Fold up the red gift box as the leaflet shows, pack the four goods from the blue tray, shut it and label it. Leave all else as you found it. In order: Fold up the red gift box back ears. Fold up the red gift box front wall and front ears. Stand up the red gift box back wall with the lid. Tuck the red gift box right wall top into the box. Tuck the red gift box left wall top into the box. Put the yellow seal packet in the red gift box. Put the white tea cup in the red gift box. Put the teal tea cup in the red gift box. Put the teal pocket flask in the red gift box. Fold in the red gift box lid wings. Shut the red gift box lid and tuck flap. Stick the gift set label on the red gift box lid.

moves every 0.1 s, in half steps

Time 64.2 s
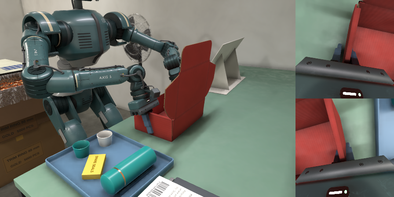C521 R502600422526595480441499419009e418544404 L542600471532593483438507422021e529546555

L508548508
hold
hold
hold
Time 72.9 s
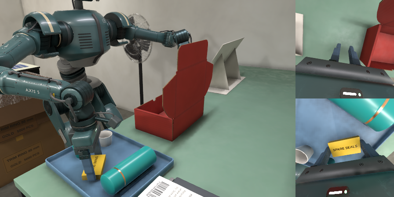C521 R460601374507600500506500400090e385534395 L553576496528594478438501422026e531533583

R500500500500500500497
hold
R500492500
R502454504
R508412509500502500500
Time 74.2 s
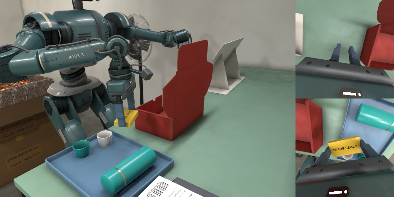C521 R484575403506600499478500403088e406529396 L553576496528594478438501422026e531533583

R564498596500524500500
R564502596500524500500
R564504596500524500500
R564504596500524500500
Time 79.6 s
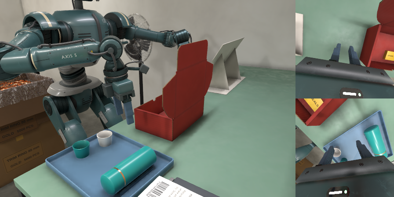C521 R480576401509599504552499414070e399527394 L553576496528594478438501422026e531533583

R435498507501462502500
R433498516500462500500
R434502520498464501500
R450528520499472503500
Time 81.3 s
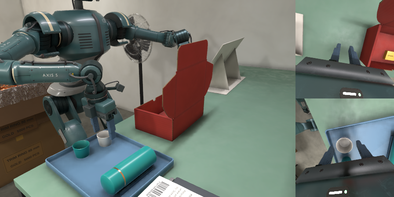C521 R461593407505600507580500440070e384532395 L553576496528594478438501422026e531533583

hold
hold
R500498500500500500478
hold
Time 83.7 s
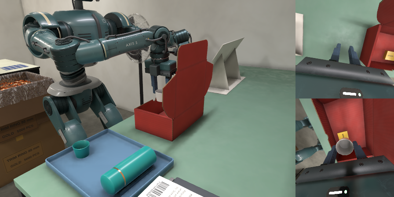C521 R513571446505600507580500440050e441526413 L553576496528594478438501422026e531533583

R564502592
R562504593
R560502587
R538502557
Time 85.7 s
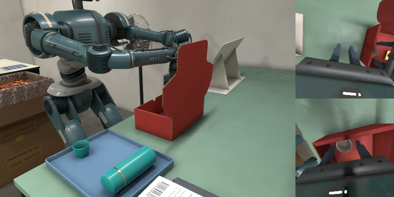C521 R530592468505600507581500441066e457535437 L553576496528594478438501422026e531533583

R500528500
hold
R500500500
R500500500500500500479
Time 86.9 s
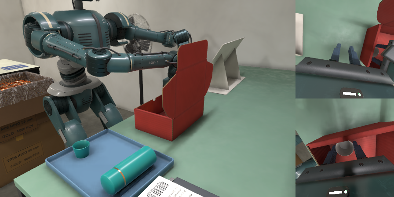C521 R529596468505600507581500441050e456537436 L553576496528594478438501422026e531533583

R494504496
hold
hold
R500494500
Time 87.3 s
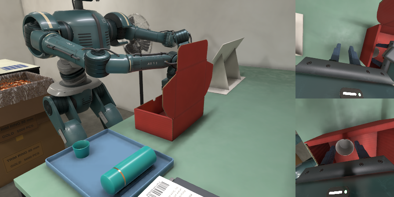C521 R528597467505600507581500441060e455537435 L553576496528594478438501422026e531533583

R499466498e502478490
R497440497
R497452497
hold
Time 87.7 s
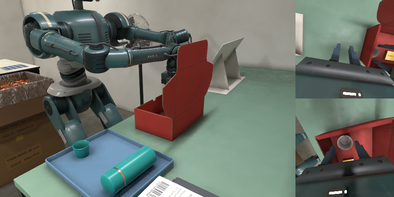C521 R528588467505600507581500441060e456533433 L553576496528594478438501422026e531533583

hold
R500500500
R500492500
R495454493
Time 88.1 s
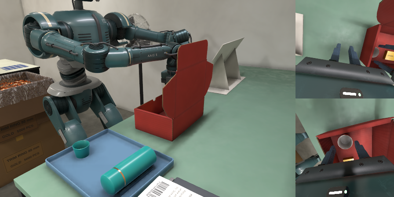C521 R528588467505600507581500441060e456532433 L553576496528594478438501422026e531533583

R488420481500500500508
R468432451
R446470421
R434494404e430500415
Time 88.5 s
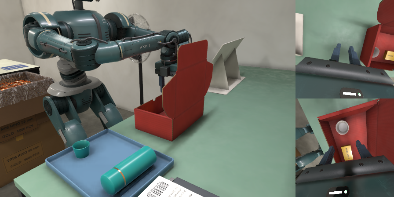C521 R520576455505600507581500441068e450528423 L553576496528594478438501422026e531533583

R433500403500500500500e426498421
R434500404
R434502404
R433502403
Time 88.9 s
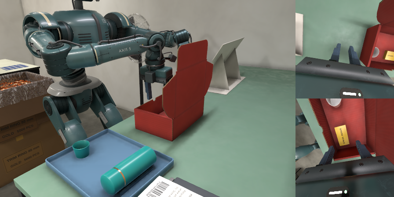C521 R506576435505600507581500441068e434528408 L553576496528594478438501422026e531533583

R433500403
R436498404500502500500
R434500404e419494464
R431502406e418490468
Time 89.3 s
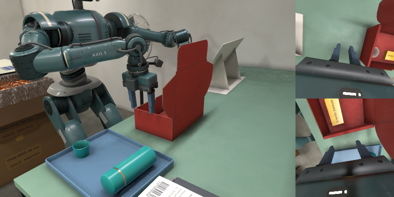C521 R492576415505600507580500440068e417528399 L553576496528594478438501422026e531533583

R428500409e416490473
R418500418
R410502428
R401502443
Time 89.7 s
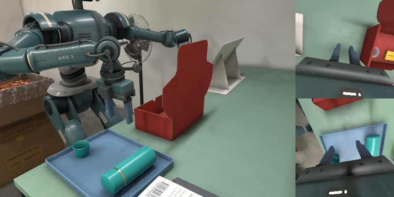C521 R477576400505600507580500440068e399527394 L553576496528594478438501422026e531533583

R395502454
R389502466
R391508471498502501500
R411534480
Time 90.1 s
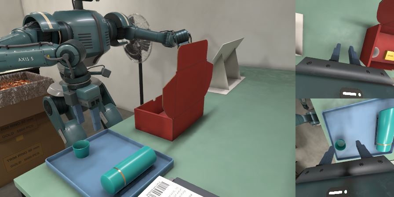C521 R452578391505600507580500440068e376525394 L553576496528594478438501422026e531533583

R436558489
R465548496
hold
hold
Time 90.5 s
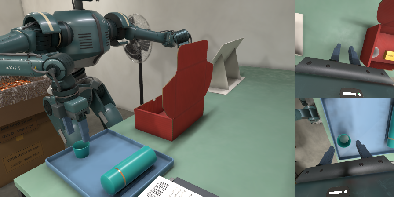C521 R446585390505600507580500440068e368525396 L553576496528594478438501422026e531533583

hold
R502526505500500500494
R504552509
R504562509e506510499
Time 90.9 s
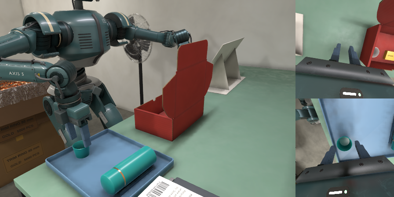C521 R446592392505600507580500440062e369526396 L553576496528594478438501422026e531533583

R504552505
R503530501
hold
R500500500
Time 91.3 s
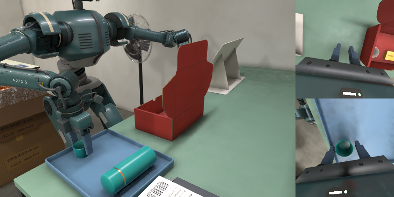C521 R446597392505600507580500440062e370528396 L553576496528594478438501422026e531533583

R500500500500500500482
R500500500
hold
hold
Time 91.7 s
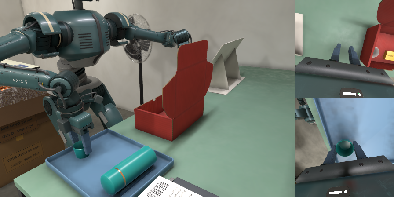C521 R446597392505600507580500440050e370528396 L553576496528594478438501422026e531533583

R500492500
R501460502
R504424505
R519410514500500500490
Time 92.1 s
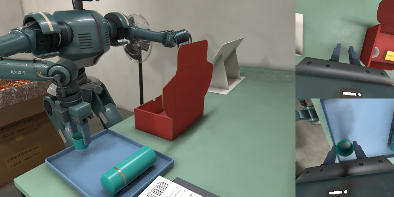C521 R447587393505600507580500440050e369526396 L553576496528594478438501422026e531533583

R530418519
R525452517
R510482507
hold
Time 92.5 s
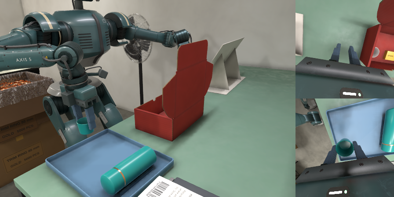C521 R451578395505600507580500440050e373524395 L553576496528594478438501422026e531533583

hold
hold
hold
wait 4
R545490504
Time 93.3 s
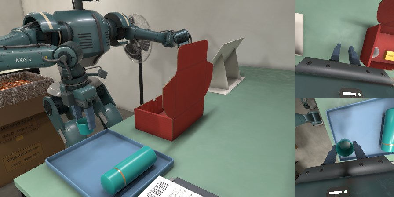C521 R451578395505600507580500440050e373524395 L553576496528594478438501422026e531533583

R592480510
R614474522
R609478531e608500498
R604480544e605498506
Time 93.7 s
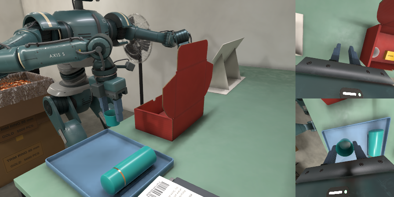C521 R472574399505600507580500440050e394526393 L553576496528594478438501422026e531533583

R599486557e600498513
R590492572e591502519
R580496583e587500523
R572500591
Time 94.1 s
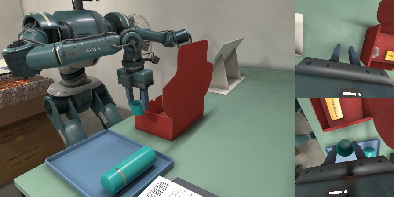C521 R492572416505600506580500440050e414526397 L553576496528594478438501422026e531533583

R568502595502500499500
R565504598
R564504596
R564504596
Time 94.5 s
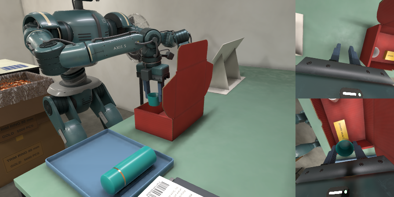C521 R506573436505600507580500440050e431527405 L553576496528594478438501422026e531533583

R564502596
R564502596
R561502589500500500500e570490565
R538502557
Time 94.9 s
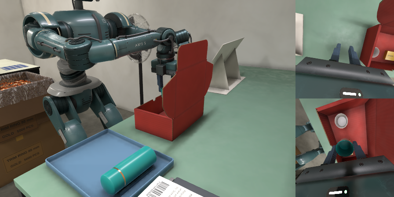C521 R518573453505600507580500440050e446527418 L553576496528594478438501422026e531533583

R514500522
hold
hold
R498540496500498500500
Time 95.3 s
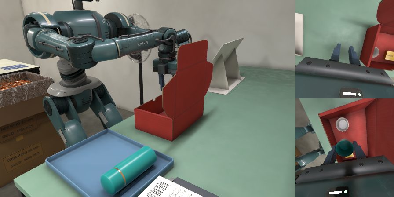C521 R519574456506600507580500440050e448526420 L553576496528594478438501422026e531533583

R498578495
R500602496500498500500
R504594500
R503572503
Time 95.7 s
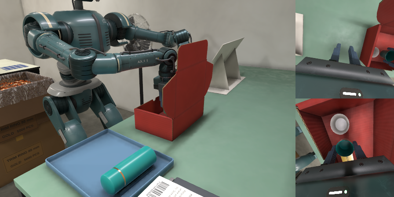C521 R519591456505600507581500441050e447535422 L553576496528594478438501422026e531533583

R502548504500500500510
R501522502
R500508500
hold
hold
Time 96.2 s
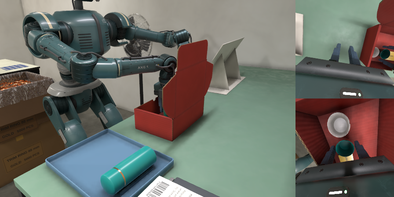C521 R520598456505600507581500441060e447538423 L553576496528594478438501422026e531533583

hold
R497458499
R496418495e498456481
R494396487496500495500
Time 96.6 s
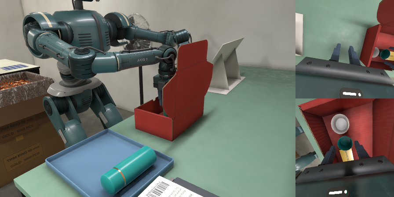C521 R519587455506600507581500441060e447534421 L553576496528594478438501422026e531533583

R485406476493500494516
R469438450490502493500
R452474425491502495500
R442496407491502495500
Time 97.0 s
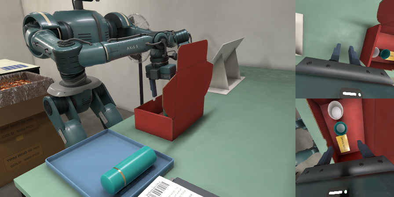C521 R514576446510599501580493440076e440528413 L553576496528594478438501422026e531533583

R439500406493502494500
R440500408492502492500e418496447
R443500409490502493500e418488453
R442500407491502495500
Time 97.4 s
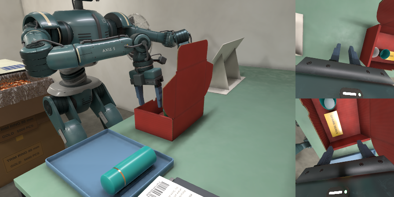C521 R500576424515599494578484440076e423527401 L553576496528594478438501422026e531533583

R442502407491502495500
R442502407493502494500
R444500407493502494500
R451498403490502493500
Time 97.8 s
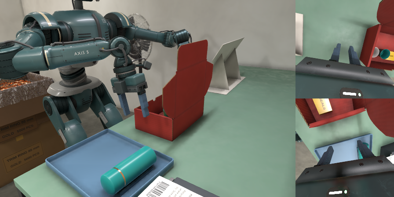C521 R488576405519598489577478440076e405526395 L553576496528594478438501422026e531533583

R459500400490502493500
R471502395490502493500
R483502392492502492500
R494502391492502492500e480494498
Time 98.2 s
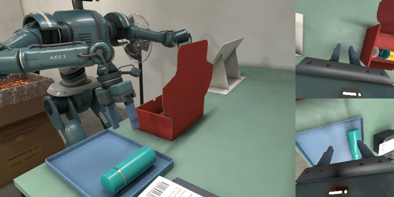C521 R482576383524596483575471440076e394526393 L553576496528594478438501422026e531533583

R499508393493504494500e497494499
R508530409494502496500
R515552430494502496500
R514544461
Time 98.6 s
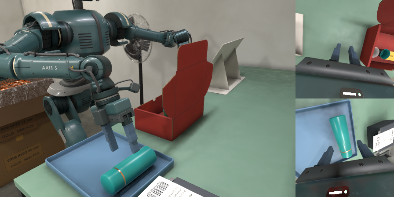C521 R484584365526594479573466441076e395527394 L553576496528594478438501422026e531533583

hold
R503502501
hold
hold
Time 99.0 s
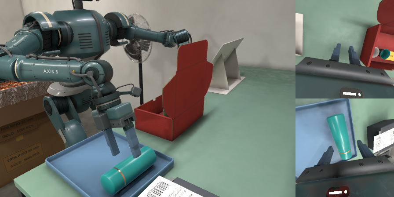C521 R485584365527594479573466441076e396528394 L553576496528594478438501422026e531533583

hold
R503524503
R507548506500498500500
R513562499
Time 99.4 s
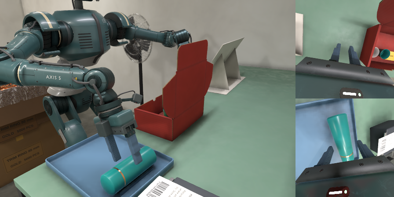C521 R485589365527594479573466441076e397530394 L553576496528594478438501422026e531533583

R516554493
R510536493
hold
R499500498
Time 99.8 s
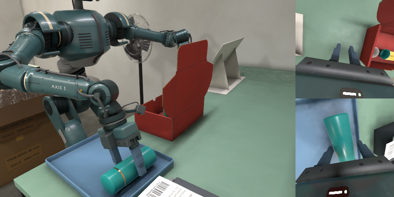C521 R487597364527594479574466441076e400533396 L553576496528594478438501422026e531533583

R500498500500500500472
hold
hold
hold
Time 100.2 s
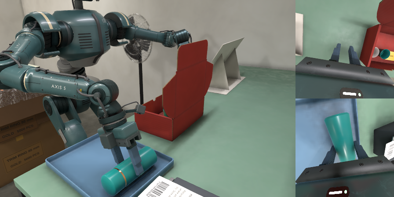C521 R487597364527594479574466441055e400533396 L553576496528594478438501422026e531533583

hold
hold
R500492500
R500458500500500500490
R496418506
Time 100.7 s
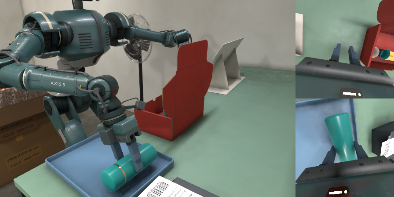C521 R487594364527594479574466441055e400532395 L553576496528594478438501422026e531533583

R484400524e471458489
R476412539e465458489
R482448530e478478494
R492480512
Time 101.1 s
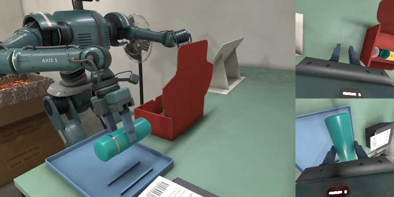C521 R484577370527594479573466441055e394525393 L553576496528594478438501422026e531533583

R499500503
hold
hold
hold
R500488544
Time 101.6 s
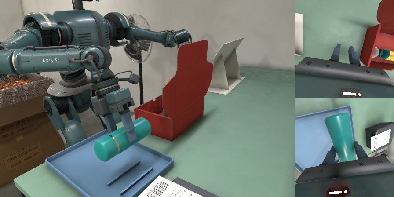C521 R484577370527594479573466441055e394525393 L553576496528594478438501422026e531533583

R499476588
R507472611497498499500
R515478609
R529484607
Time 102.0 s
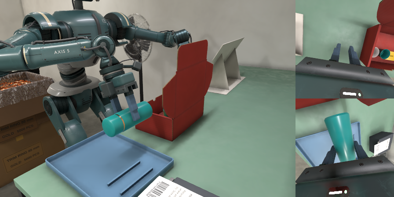C521 R486572393528594478573465442055e395525393 L553576496528594478438501422026e531533583

R541488604500498500500e560498507
R554492599e577496512
R562498593
R570502590
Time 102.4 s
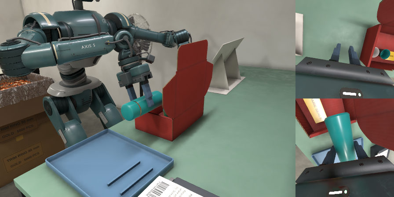C521 R497571413528593478574464443055e410525396 L553576496528594478438501422026e531533583

R573502588499498498500
R575502587
R574502585
R574502585499498498500
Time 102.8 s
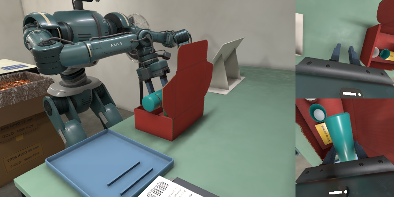C521 R511571429529593478574464443055e429526404 L553576496528594478438501422026e531533582

R568502580
R544502551
R515500520
hold
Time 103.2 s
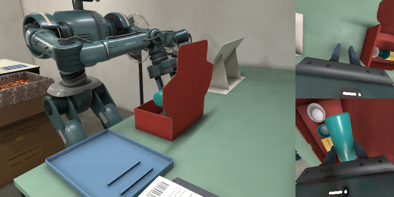C521 R521572440530593478574463444055e440527413 L553576496528594478438501422026e531533583

hold
R507544495500498500500e499514503
R516588491e500536509
R525610482500498500500e502544514
